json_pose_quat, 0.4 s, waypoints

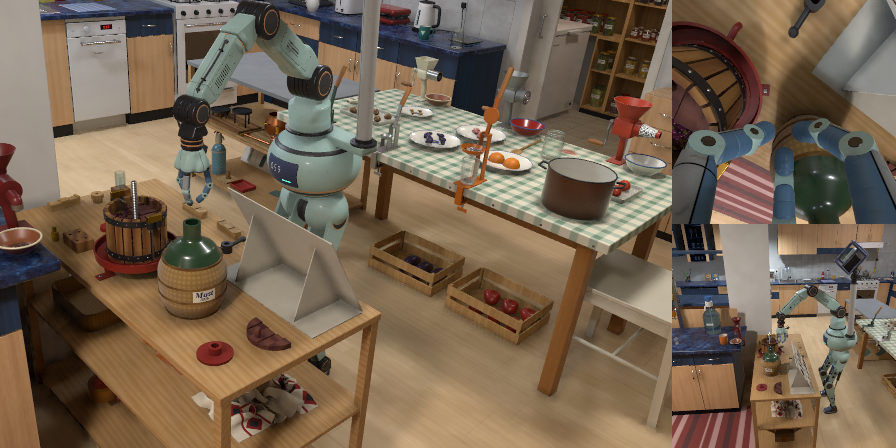R 561 144 239, 1 0 -100, -9 100 0, 18, tips 0 -18 146, 15 8 146, -15 9 146. Base. Camera 1521 1561 1021, -66 -60 -44, -70 71 8
{"arm": {"position": [0.561, 0.144, 0.239], "rotation": [0.005, -0.045, 0.999, 0.000], "gripper": 0.018, "thumb": [0.000, -0.018, 0.146], "index": [0.015, 0.008, 0.146], "middle": [-0.015, 0.009, 0.146]}, "base": [0.000, 0.000, 0.000]}

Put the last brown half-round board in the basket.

{"arm": {"thumb": [0.000, -0.017, 0.146], "index": [0.015, 0.008, 0.147]}, "base": [0.000, 0.066, 0.003]}
